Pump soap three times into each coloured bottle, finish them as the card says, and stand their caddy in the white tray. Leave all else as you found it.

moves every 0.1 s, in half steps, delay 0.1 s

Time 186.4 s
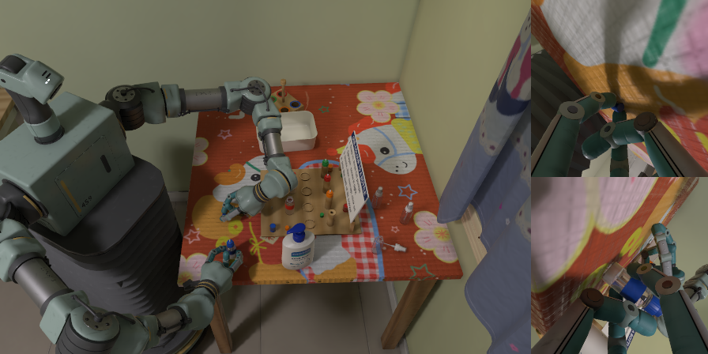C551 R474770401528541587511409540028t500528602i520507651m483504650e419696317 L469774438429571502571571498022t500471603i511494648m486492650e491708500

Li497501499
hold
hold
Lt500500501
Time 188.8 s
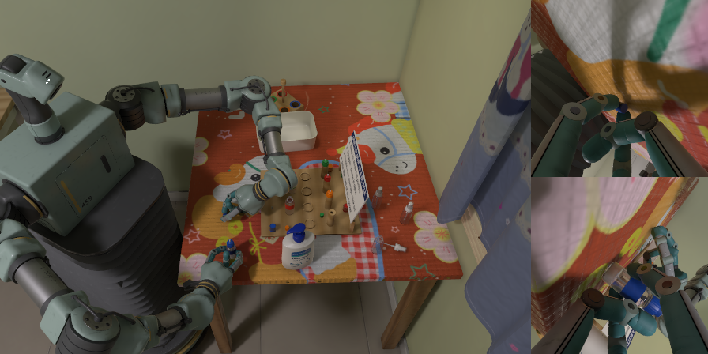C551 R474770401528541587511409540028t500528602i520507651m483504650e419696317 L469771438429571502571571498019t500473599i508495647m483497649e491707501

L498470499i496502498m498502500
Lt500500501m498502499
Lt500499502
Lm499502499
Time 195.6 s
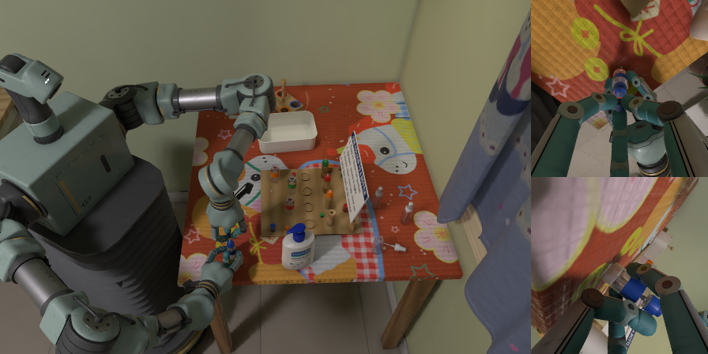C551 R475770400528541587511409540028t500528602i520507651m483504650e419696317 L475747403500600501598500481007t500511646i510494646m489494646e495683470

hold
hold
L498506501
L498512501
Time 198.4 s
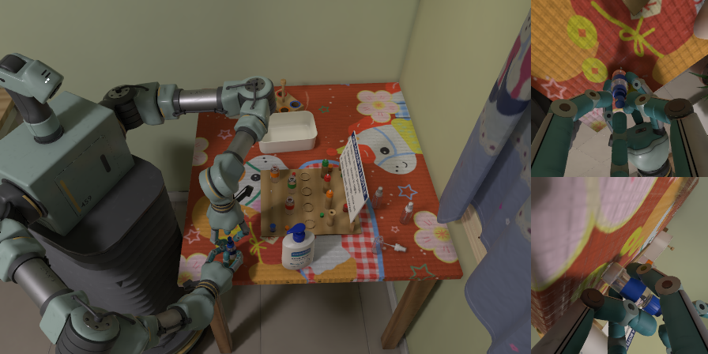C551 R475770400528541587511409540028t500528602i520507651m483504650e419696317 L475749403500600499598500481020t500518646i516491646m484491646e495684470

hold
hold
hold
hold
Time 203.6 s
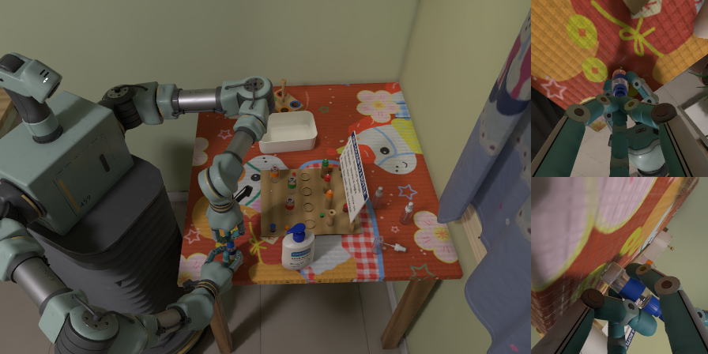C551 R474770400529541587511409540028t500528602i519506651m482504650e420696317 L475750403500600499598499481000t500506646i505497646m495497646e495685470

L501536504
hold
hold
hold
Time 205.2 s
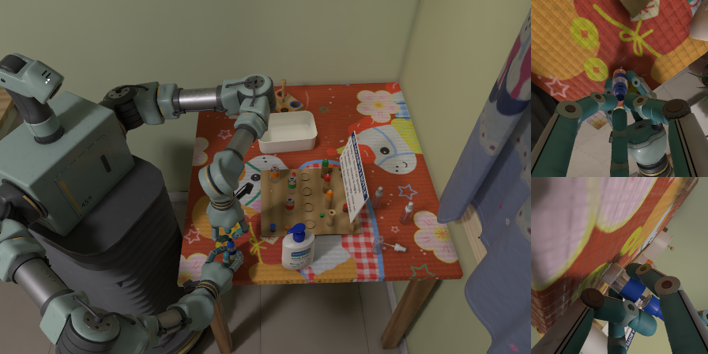C551 R475770400528541587511409539028t500528602i519506651m482504650e419696317 L475746403500600500598500481017t500518646i513493645m487492645e495682471

L580516557500460500500
L598546568500458500500i501499500
L604560573499458498500
L598566568499458498500
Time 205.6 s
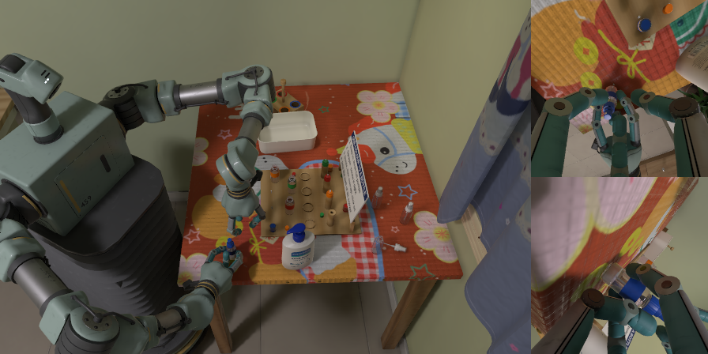C551 R474770400528541587511409540028t500528602i519506651m482504650e419696317 L489747413499600500600501505031t500524647i521488647m480488646e494685484

L586566562499458498500
L560560545500464500500
L536548529500474500500
L516528512
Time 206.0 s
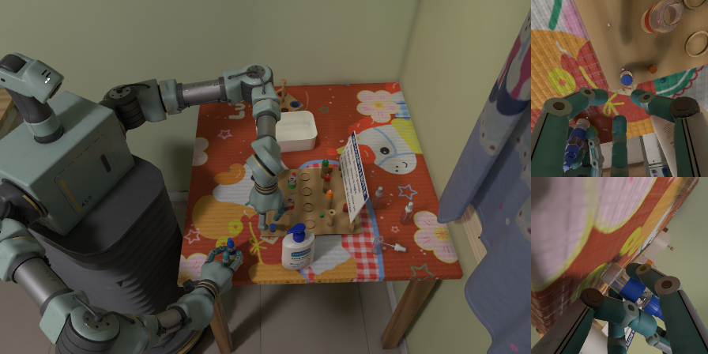C551 R474770400528541587511409540028t500528602i519506651m482504650e419696317 L503758423499600500596501528031t500524647i521488647m480488646e494692492

hold
hold
hold
L498516499499500498500
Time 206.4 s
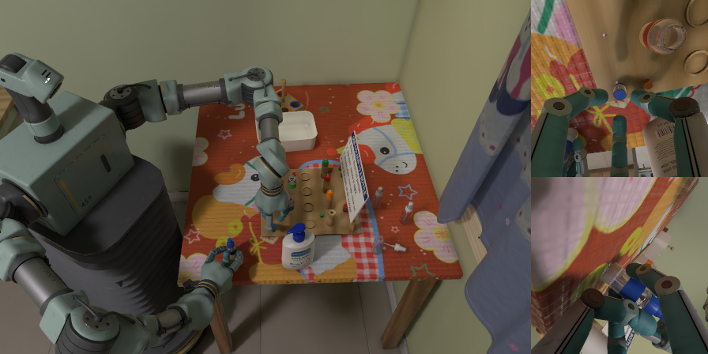C551 R474770400528541587511409540028t500528602i519506651m482504650e419696317 L505761424499600500595501532031t500524647i521488647m480488646e494693493

L498534499
L498544501501500498500
L498538501
L498524501
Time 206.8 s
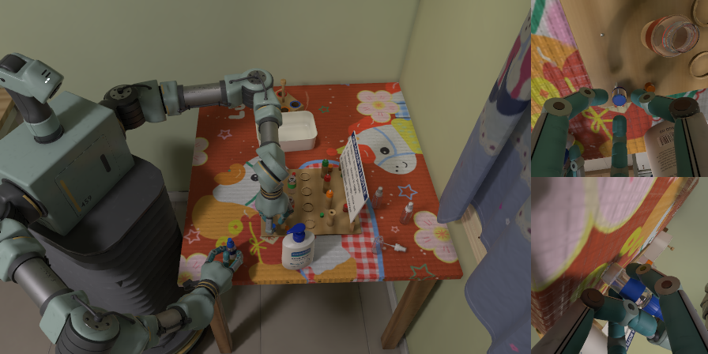C551 R474770401528541587511409540028t500528602i519506651m482504650e419696317 L505767424500600500595500532031t500524647i521488647m480488646e494697492

Re505502503 Le500502494
hold
hold
hold
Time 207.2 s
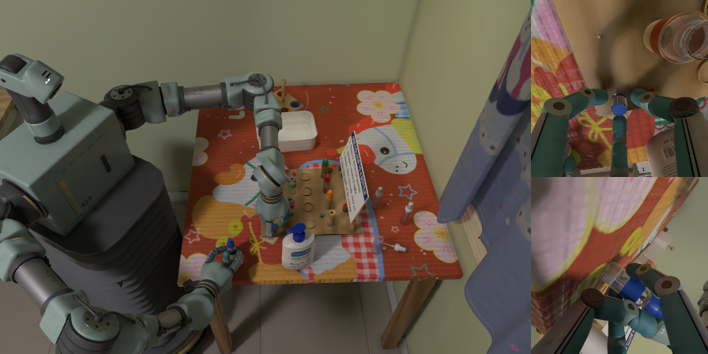C551 R474770400528541587511409540028t500528602i519506651m482504650e419696317 L505769424501600500595499532031t500524647i521488647m480488646e494697492

hold
Lt500494500i496502500m504502500
hold
Li496502500m504502500
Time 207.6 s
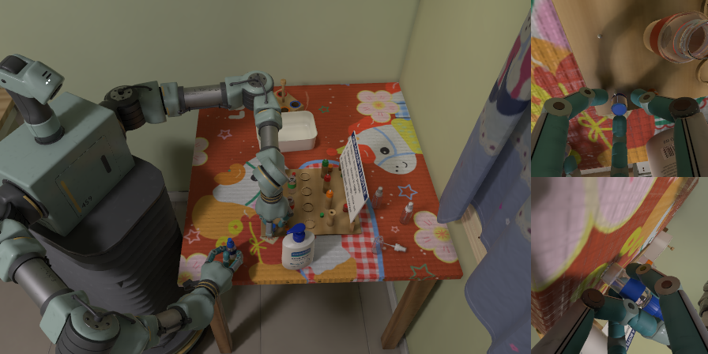C551 R474770400528541587511409540028t500528602i519506651m482504650e419696317 L505769424501600500595499532030t500523647i520488647m480489646e494697492

Lt500494500i496503500m504502500
Lt500495500i496503500m504502500
Lt500495500i496503500m504502500
Lt500494500i495502500m504503500
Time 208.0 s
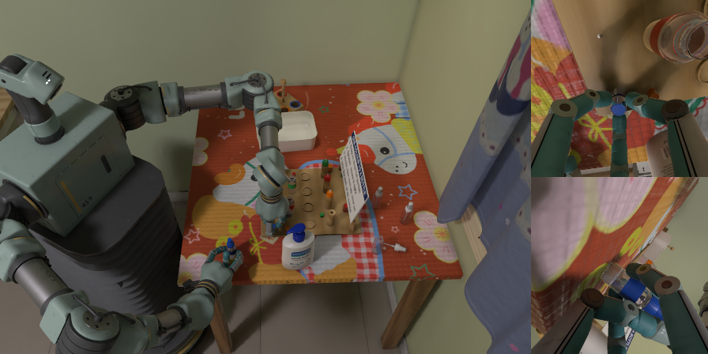C551 R474770400528541587511409540028t500528602i519506651m482504650e419696317 L505769424501600500595499532018t500515647i515491647m485491647e494697492

Lt500496498i495502498m505503498
Lt500491495i488507493m512507493
Lt500486491i481511488m518511488
Lt500485492i481511488m519511488
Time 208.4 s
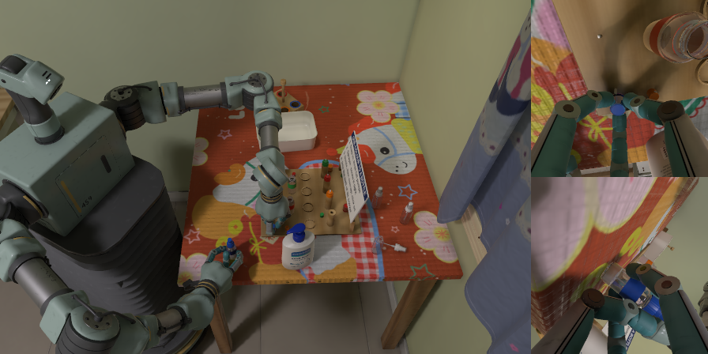C551 R474770400528541587511409540028t500528602i519506651m482504650e419696317 L505769424501600500595499532014t500513647i514492647m486492647e494697492

Lt500486492i481510488m518510489
hold
hold
Lt500487493
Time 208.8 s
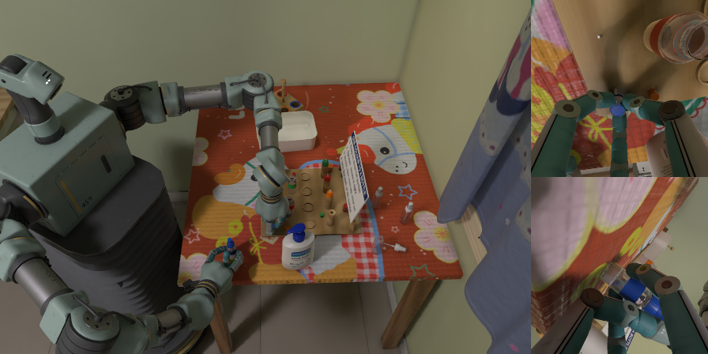C551 R474770400528541587511409540028t500528602i519506651m482504650e419696317 L505769424501600500595499532012t500512646i514493646m487492646e494697492

hold
L495486497
L493466496
L476442484
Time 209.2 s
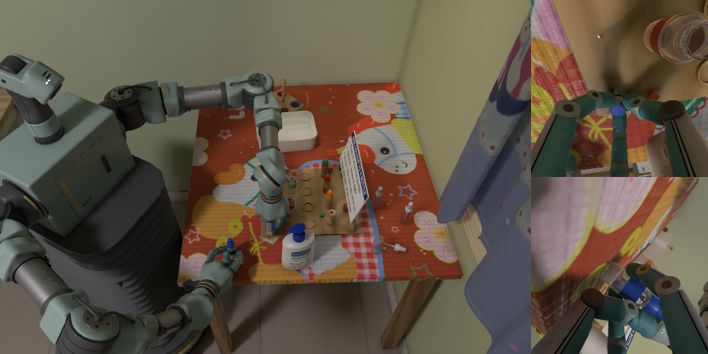C551 R474770400528541587511409540028t500528602i519506651m482504650e419696317 L505768424501600500595499532012t500512646i514493646m487492646e494696492

L452424466
L424416448
L402414433
L392418426
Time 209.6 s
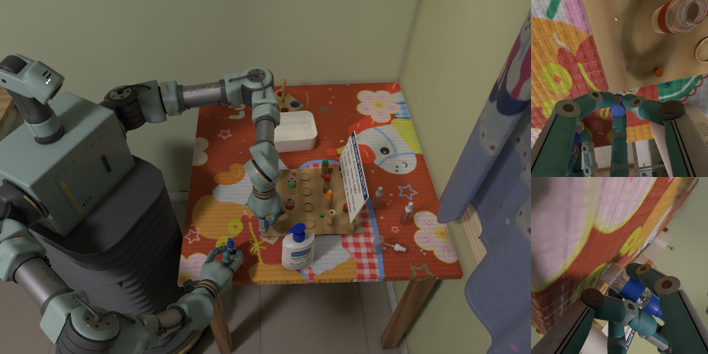C551 R474770401528541587511409540028t500528602i519506651m482504650e419696317 L498758419501600500595499532012t500512646i514493646m487492646e494691489

L389424425
L403446435
L427474451
L453494470
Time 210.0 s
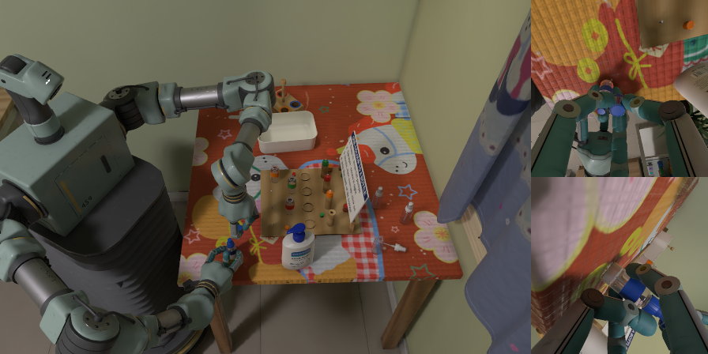C551 R474770400528541587511409540028t500528602i519506651m482504650e419696317 L479745405501600500595499532012t500512646i514493646m487492646e495684472

Li480509488
L491500497
hold
hold
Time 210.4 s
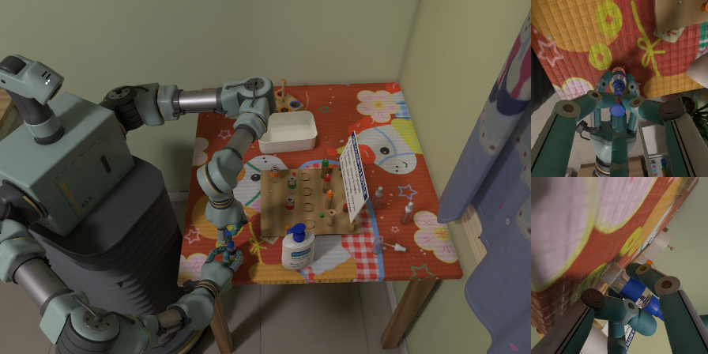C551 R474770400528541587511409540028t500528602i519506651m482504650e419696317 L475745403501600500595499532012t500512646i513493646m487492646e495684470

hold
L501508502t500482489i474514481m526513482
L501516502t500480488i472514479m527514480
L501522502
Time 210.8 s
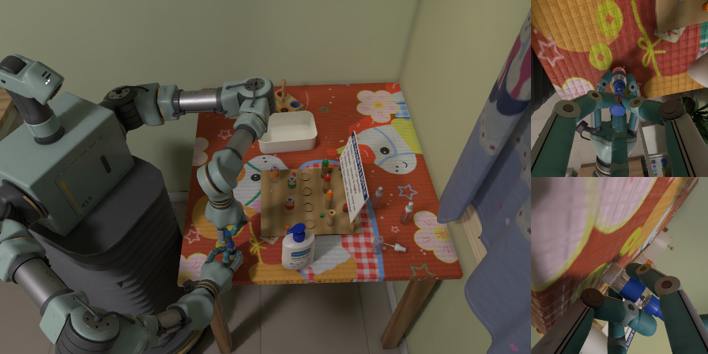C551 R474770400528541587511409540028t500528602i519506651m482504650e419696317 L475745403501600500595499532012t500512646i513493646m487492646e495685470

L501522502i472514479
L498522501
L498522501
L498520501
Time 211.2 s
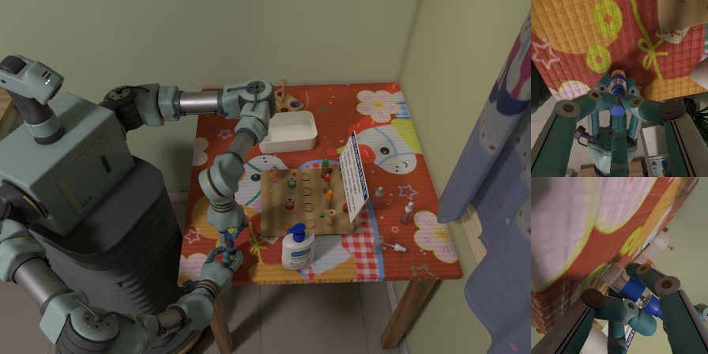C551 R474770400528541587511409540028t500528602i519506651m482504650e419696317 L476750403501600500595499532012t500512646i513493646m487492646e495688470

L498516501
L498514501
L498512501
L498514501m528514479
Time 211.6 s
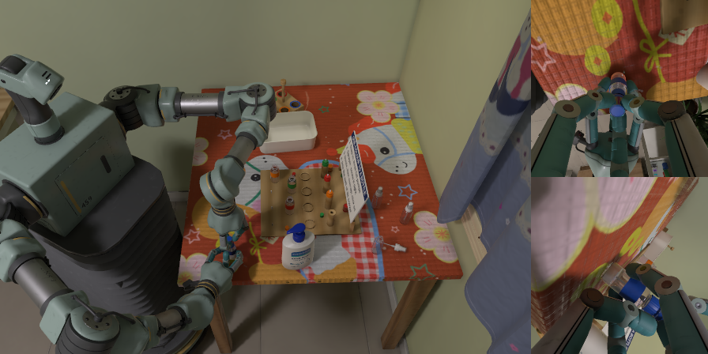C551 R474770400528541587511409540028t500528602i519506651m482504650e419696317 L476753403501600500595499532011t500512646i513493646m487492646e495689470

L498516501m527514480
L498520501500500500500
L498524501
Lt500479487i473515481m526515481
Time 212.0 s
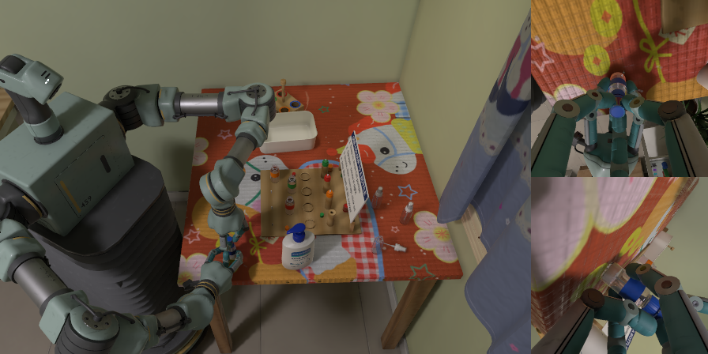C551 R474770400528541587511409540028t500528602i519506651m482504650e419696317 L476753403501600500595499532011t500511645i513493645m488493645e495690470

hold
hold
hold
hold
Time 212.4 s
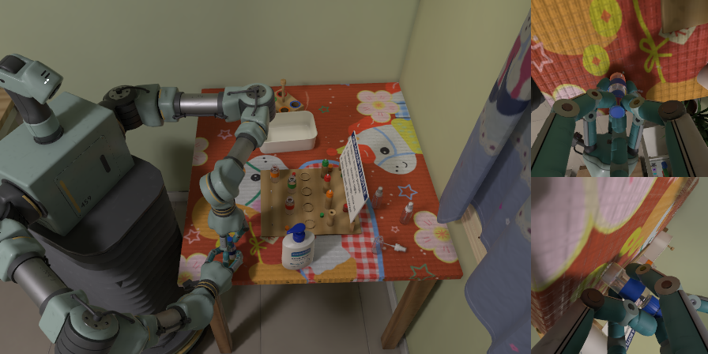C551 R474770400528541587511409540028t500528602i519506651m482504650e419696317 L476754403501600499595499532011t500511645i514494645m488493645e495690470

hold
Ri490498496m509500497
Ri515509500m486509500
Ri512508498m489508498
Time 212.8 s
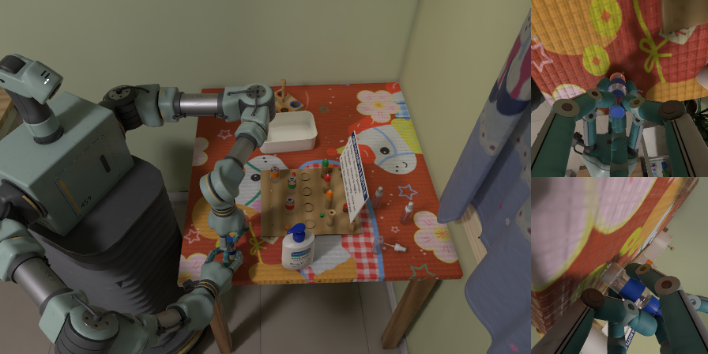C551 R474770400528541587511409540029t500528602i519506651m481504651e419696317 L476754403501600499595499532011t500511645i514494645m488492645e495690470

Ri512508498m489508498
Ri508506498m491507498
Ri502504499m497505499
Ri499502499m500504499
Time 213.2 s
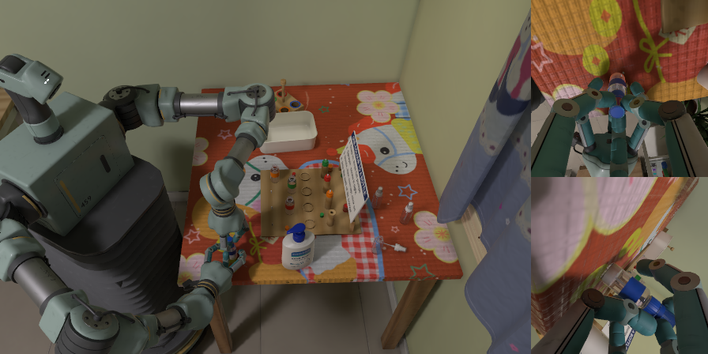C551 R474770401528541587511409540046t500528602i531514649m470512648e420696317 L476754403501600499595499532011t500511645i514494645m488492645e495690470

Ri497501498
Rm501502499
hold
Rm500501499
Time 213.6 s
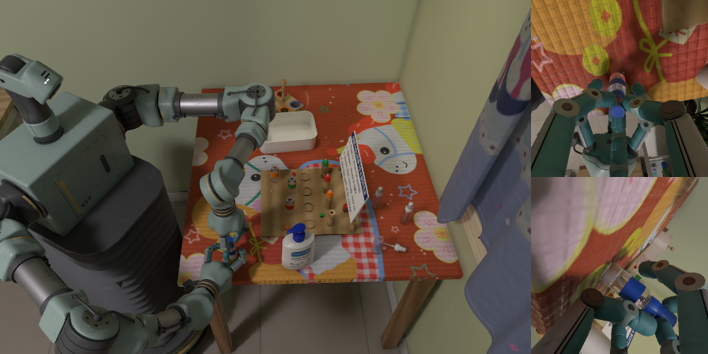C551 R474770401528541587511409540047t500528602i529516647m470516647e420696317 L476754403501600499595499532011t500511645i515494645m488492645e495690470

L497520503
hold
hold
hold
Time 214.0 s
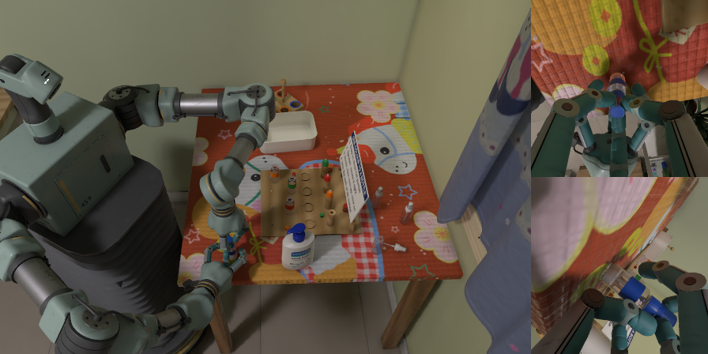C551 R474770401528541587511409540048t500528602i529516647m471517647e420696317 L476754403501600499595499532011t500511645i515494645m488492645e495690470

hold
R501500502
hold
hold
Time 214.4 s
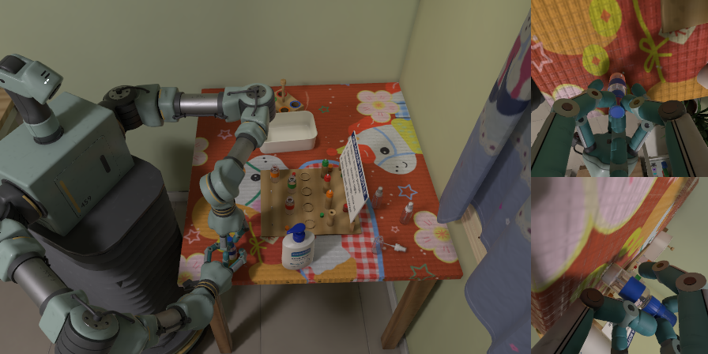C551 R474770401528541587511409540048t500528602i529516647m470517647e420696317 L476754403501600499595499532011t500511645i515494645m488492645e495690470

hold
L497500503
L497478503
L497452503
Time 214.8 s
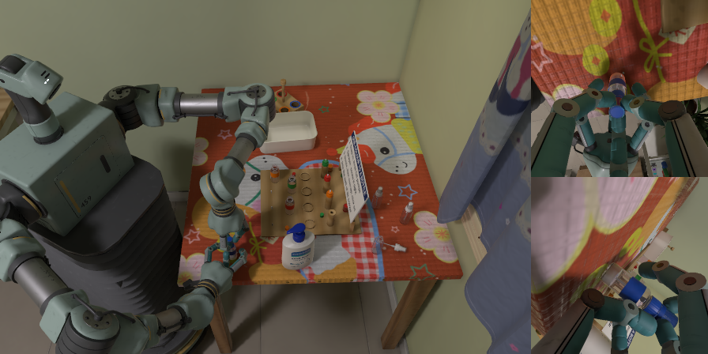C551 R475770401528541587511409540048t500528602i529516647m470517647e420696317 L476754403501600500595499532011t500511645i514494645m488492645e495690470

L497428503
L501416518
L509420537502502501500
L524428572502504501500
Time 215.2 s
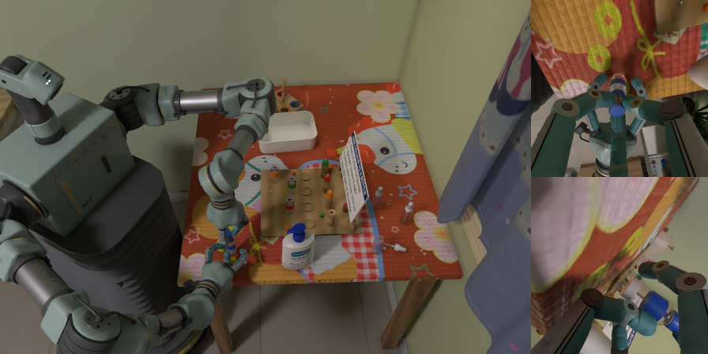C551 R475770401528541587511409540048t500528602i529516647m470517647e420696317 L476743404501600500595499532011t500511645i515494646m488492645e495682473

L536438604505506503500
L543448629505508503500
L547456640507510502500
L548466644507510502500
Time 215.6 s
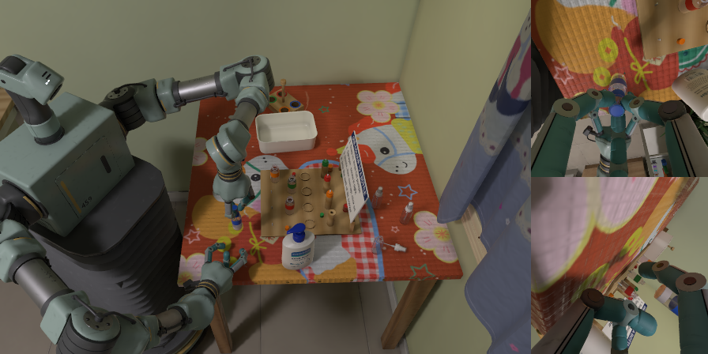C551 R475770401528541587511409540048t500528602i529516647m470517647e420696317 L482733422500600502596500528011t500511645i515494646m489492645e491676493

L548474644507510502500
L549484646507510504500
L549490646507510502500
L549494646507510502500
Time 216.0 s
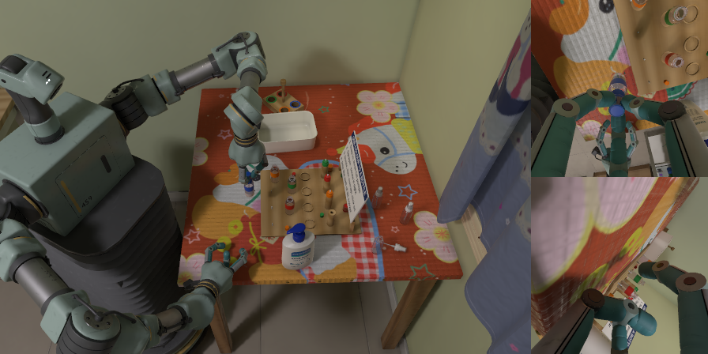C551 R475770401528541587511409540048t500528602i529516647m470517647e420696317 L490729444498600505597500523011t500511645i515494646m489492645e485675510

L549496646507510502500
L549496646509510503500
L549498646509510503500
L549498646509510502500t500480488i471514479
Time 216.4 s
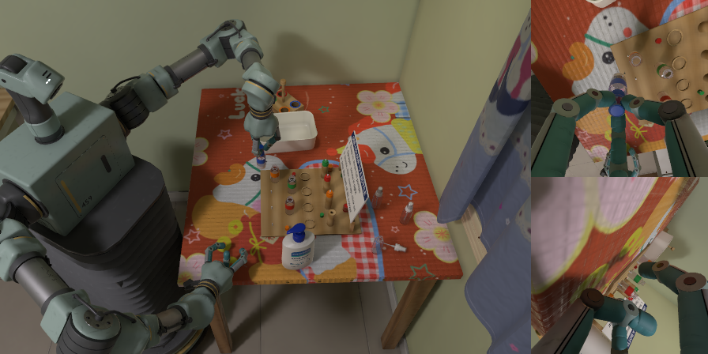C551 R475770401528541587511409540048t500528602i529516647m470517647e420696317 L499729472497600509599502517011t500511645i515494646m489492645e472678532

L549498646507510502500
L549498646507508502500
L550498646507508502500
L551500648509510502500
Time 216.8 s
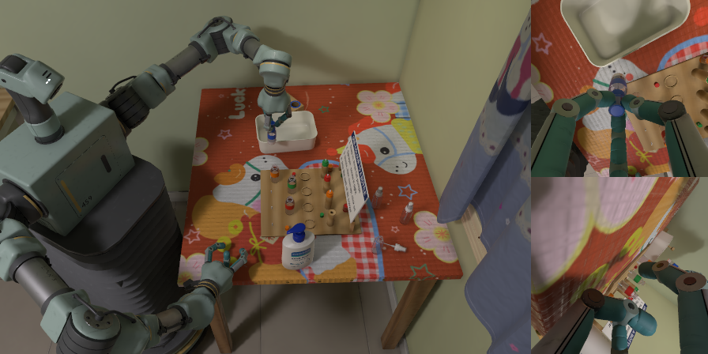C551 R475770401528541587511409540048t500528602i529516647m470517647e420696317 L508729497495599512599503512011t500511645i515494646m489492645e464683543

L551502648509510503500
L551508648509510503500e480510517
L550514646507510504500e492504507
L550522646509510502500e497502503
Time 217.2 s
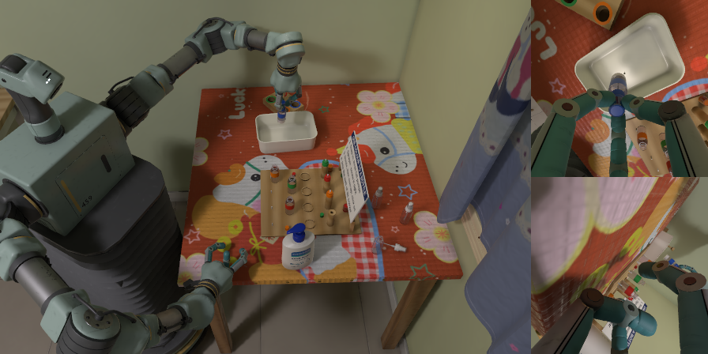C551 R475770401528541587511409540048t500528602i529516647m470517647e420696317 L516730519494599516600505507011t500511645i515494646m489492645e460686546

L547530642509510502500e505504496
L545538635509508502500e512502490
L540544619507508502500e522502483
L529544587506506500500
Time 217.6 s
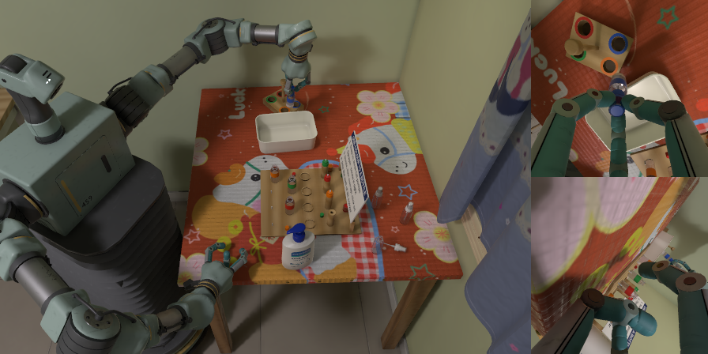C551 R475770401528541587511409540048t500528602i529516647m470517647e420696317 L525737546492598520600508502011t500511645i515494646m489492645e460687546

L519538555506506500500
L509522524
L505508509
hold
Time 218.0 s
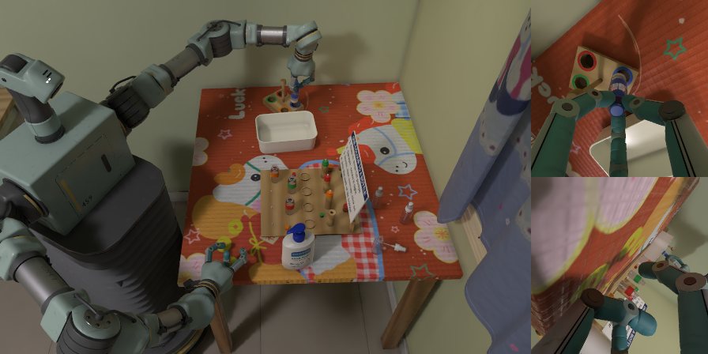C551 R475770401528541587511409540048t500528602i529516647m470517647e420696317 L528744556491597522600509499011t500511645i515494646m489492645e462688544

hold
Lm524517481
hold
hold
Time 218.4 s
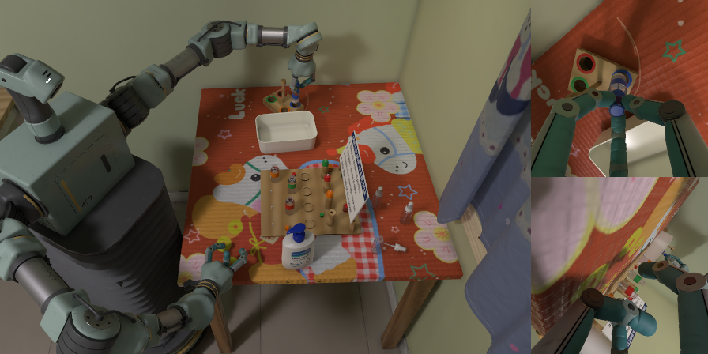C551 R475770401528541587511409540048t500528602i529516647m470517647e420696317 L528744556492597523600509499011t500511645i515494646m488492645e462688544

hold
L495494497
hold
hold
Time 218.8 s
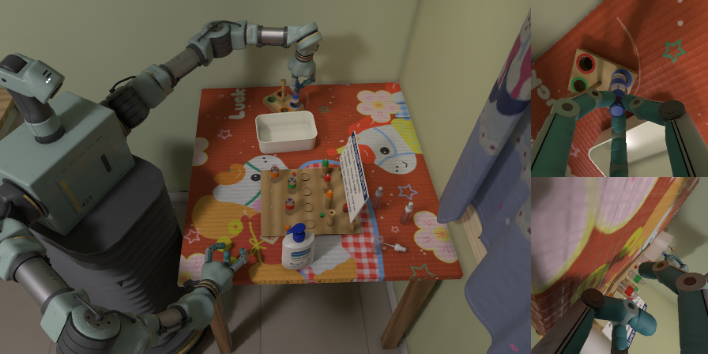C551 R475770401528541587511409540048t500528602i529516647m470517647e420696317 L528744556492597523600508499011t500511645i515494646m488492645e462688544

hold
L497502490506500500500
L501510483513500502500
L501516483
